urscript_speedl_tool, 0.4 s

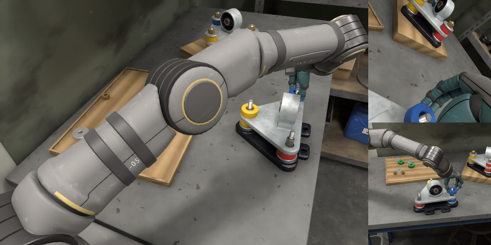R 249 427 565, 0 100 0, 3 0 100, 31, tips 13 17 104, 20 60 105, 5 61 105. Base. Camera 516, -4 67 74, 100 6 0

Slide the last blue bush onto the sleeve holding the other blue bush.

speedl(in_tool([0.001, -0.001, 0.039, 0.00, 0.00, 0.00]), a=5)
rq_move(204)
set_thumb([0.000, 0.000, 0.000])
set_index([0.000, 0.000, 0.000])
set_middle([0.000, 0.000, 0.000])
set_base([0.000, 0.000, 0.000])
